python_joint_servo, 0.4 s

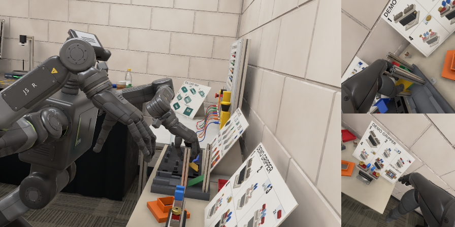R joints 40 96 12 109 98 -96 21, 361 -449 296, 0 0 -100, 100 0 0, 96, tips 15 -12 123, 21 106 124, 4 106 125, -13 107 122, -28 104 102. L joints 115 20 -96 111 61 -88 83, 496 18 133, 12 16 -98, -99 12 -10, 16, tips 15 -31 124, 24 -63 126, 7 -63 125, -10 -40 66, -22 -39 59. Torso joints 203. Base. Camera 511 -1090 524, -8 98 -20, 99 10 10
right.servo_j([0.706, 1.670, 0.213, 1.908, 1.711, -1.670, 0.358])
right.gripper.move(0.096)
right.move_thumb(0.015, -0.012, 0.123)
right.move_index(0.021, 0.106, 0.124)
right.move_middle(0.004, 0.106, 0.125)
right.move_ring(-0.013, 0.107, 0.122)
right.move_little(-0.028, 0.104, 0.102)
left.servo_j([2.007, 0.353, -1.679, 1.945, 1.073, -1.543, 1.440])
left.gripper.move(0.016)
left.move_thumb(0.015, -0.031, 0.124)
left.move_index(0.024, -0.063, 0.126)
left.move_middle(0.007, -0.063, 0.125)
left.move_ring(-0.010, -0.040, 0.066)
left.move_little(-0.022, -0.039, 0.059)
torso.move(0.203)
base.move(0.000, 0.000, 0.000)

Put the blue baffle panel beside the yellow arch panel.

right.servo_j([0.708, 1.664, 0.210, 1.910, 1.706, -1.672, 0.359])
left.servo_j([2.106, 0.356, -1.605, 1.884, 1.199, -1.577, 1.348])
left.gripper.move(0.020)
left.move_thumb(0.015, -0.029, 0.125)
left.move_index(0.024, -0.064, 0.126)
left.move_middle(0.007, -0.064, 0.126)
left.move_ring(-0.010, -0.041, 0.066)
torso.move(0.204)
